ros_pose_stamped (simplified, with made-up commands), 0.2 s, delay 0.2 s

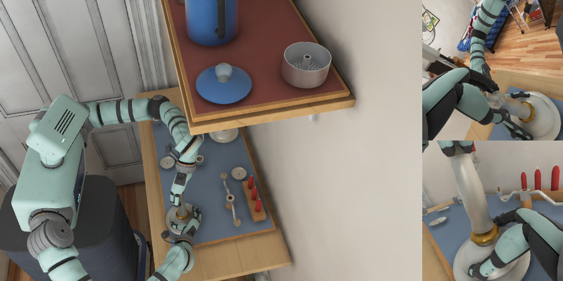R 474 -83 35, -41 76 -50, 86 51 7, 81, tips 13 -7 102, 20 89 104, 5 90 105. L 472 -83 169, 0 1 -100, 34 94 1, 35, tips 13 -15 104, 21 -62 105, 5 -63 105. Base. Camera 571 -737 1273, 1 63 -78, 100 -5 -3
right_pose: {position: {x: 0.4739, y: -0.0835, z: 0.0352}, orientation: {x: -0.412, y: -0.761, z: -0.273, w: 0.419}}
right_gripper: {position: 0.0806}
right_thumb: {thumb_x: 0.0133, thumb_y: -0.0073, thumb_z: 0.1019}
right_index: {index_x: 0.0202, index_y: 0.0892, index_z: 0.1043}
right_middle: {middle_x: 0.0054, middle_y: 0.0897, middle_z: 0.1052}
left_pose: {position: {x: 0.4720, y: -0.0830, z: 0.1691}, orientation: {x: -0.175, y: -0.985, z: -0.003, w: 0.000}}
left_gripper: {position: 0.0349}
left_thumb: {thumb_x: 0.0135, thumb_y: -0.0150, thumb_z: 0.1044}
left_index: {index_x: 0.0205, index_y: -0.0619, index_z: 0.1055}
left_middle: {middle_x: 0.0049, middle_y: -0.0630, middle_z: 0.1050}
base: {forward: 0.0000, left: 0.0000, turn_left: 0.000}

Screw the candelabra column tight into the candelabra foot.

right_pose: {position: {x: 0.4740, y: -0.0836, z: 0.0337}, orientation: {x: -0.412, y: -0.762, z: -0.272, w: 0.420}}
right_gripper: {position: 0.0805}
right_thumb: {thumb_x: 0.0093, thumb_y: -0.0052, thumb_z: 0.1019}
right_index: {index_x: 0.0200, index_y: 0.0886, index_z: 0.1048}
right_middle: {middle_x: 0.0040, middle_y: 0.0867, middle_z: 0.1059}
left_pose: {position: {x: 0.4712, y: -0.0830, z: 0.1694}, orientation: {x: 0.257, y: -0.966, z: -0.001, w: 0.000}}
left_gripper: {position: 0.0397}
left_thumb: {thumb_x: 0.0125, thumb_y: -0.0131, thumb_z: 0.1044}
left_index: {index_x: 0.0205, index_y: -0.0648, index_z: 0.1054}
left_middle: {middle_x: 0.0049, middle_y: -0.0646, middle_z: 0.1049}
base: {forward: 0.0000, left: -0.0002, turn_left: 0.000}
